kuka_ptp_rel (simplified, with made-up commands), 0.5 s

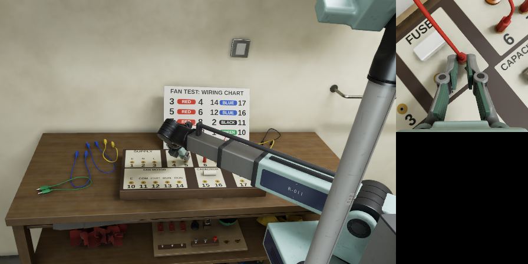R joints -46 87 111 113 -36 -84 87, 635 405 83, 47 -36 -80, -62 -79 -1, 12. Torso joints 647. Base. Camera -567 606 884, 86 -18 -49, -15 -98 9

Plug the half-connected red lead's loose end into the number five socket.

PTP_REL {A1 0.38, A2 -0.81, A3 0.7, A4 0.7, A5 0.88, A6 0.76, A7 -0.01}
GRIP(0.2)
